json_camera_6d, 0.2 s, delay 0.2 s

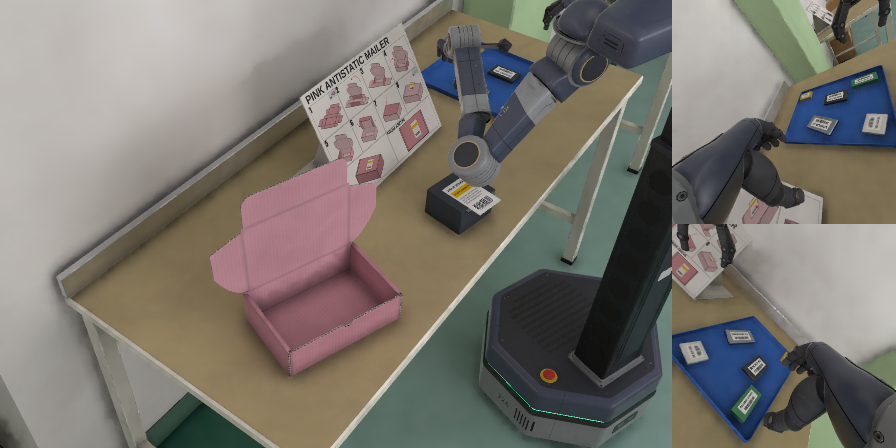R 628 -535 2100, -20 65 73, -90 -41 12, 75, tips 15 2 124, 21 91 125, 4 92 125, -12 93 122, -28 92 108. L 309 -393 1948, 0 56 83, -4 83 -56, 75, tips 15 -2 125, 21 -92 126, 4 -91 125, -13 -93 122, -28 -94 107. Base. Camera 1241, 1 -72 -69
{"right": {"position": [0.628, -0.535, 2.100], "rotation": [-0.375, 0.636, -0.674, -0.904, -0.411, 0.116], "gripper": 0.075, "thumb": [0.015, 0.002, 0.124], "index": [0.021, 0.091, 0.125], "middle": [0.004, 0.092, 0.125], "ring": [-0.012, 0.093, 0.122], "little": [-0.028, 0.092, 0.108]}, "left": {"position": [0.309, -0.393, 1.948], "rotation": [0.999, 0.031, -0.019, -0.037, 0.827, -0.560], "gripper": 0.075, "thumb": [0.015, -0.002, 0.125], "index": [0.021, -0.092, 0.126], "middle": [0.004, -0.091, 0.125], "ring": [-0.013, -0.093, 0.122], "little": [-0.028, -0.094, 0.107]}, "base": [0.000, 0.000, 0.000]}

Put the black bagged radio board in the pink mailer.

{"right": {"position": [0.628, -0.535, 2.100], "rotation": [-0.376, 0.637, -0.674, -0.904, -0.411, 0.116], "gripper": 0.075, "thumb": [0.015, 0.001, 0.124], "index": [0.021, 0.092, 0.126], "middle": [0.004, 0.092, 0.125], "ring": [-0.012, 0.093, 0.122], "little": [-0.028, 0.094, 0.107]}, "left": {"position": [0.377, -0.437, 2.022], "rotation": [0.967, 0.192, -0.168, -0.254, 0.766, -0.590], "gripper": 0.074, "thumb": [0.015, -0.002, 0.124], "index": [0.021, -0.092, 0.126], "middle": [0.004, -0.092, 0.125], "ring": [-0.013, -0.093, 0.122], "little": [-0.028, -0.094, 0.107]}, "base": [0.000, 0.000, 0.000]}
